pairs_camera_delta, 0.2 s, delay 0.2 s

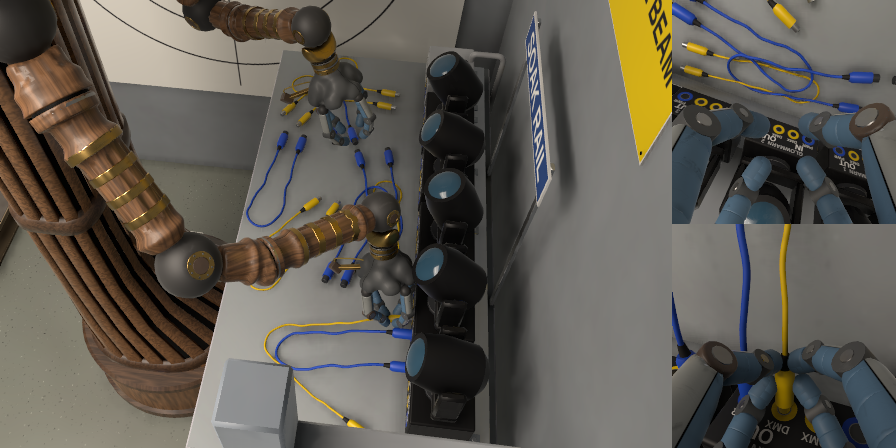R 122 208 1466, 12 82 55, 78 -42 46, 16, tips 0 -15 177, 17 1 177, 2 21 177, -20 -1 177. L 37 -221 1534, 31 65 70, -78 -25 58, 43, tips 0 32 179, 31 0 178, 0 -31 178, -31 0 179. Base. Camera 1391, 2 -57 -82

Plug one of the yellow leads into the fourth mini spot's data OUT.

R: position x=+3 y=-3 z=-3 rotation rx=-1.0 ry=+5.7 rz=-8.5 grip=-16 thumb thumb_x=+1 thumb_y=+30 thumb_z=-22 index index_x=-42 index_y=-7 index_z=-35 middle middle_x=-7 middle_y=-39 middle_z=-30 ring ring_x=+35 ring_y=+8 ring_z=-26 | L: position x=-1 y=+0 z=-1 grip=-1 thumb thumb_x=+0 thumb_y=+0 thumb_z=+0 index index_x=+0 index_y=+0 index_z=+0 middle middle_x=+0 middle_y=+0 middle_z=+0 ring ring_x=-1 ring_y=+0 ring_z=+0 | base forward=+0 left=+0 turn_left=+0.0
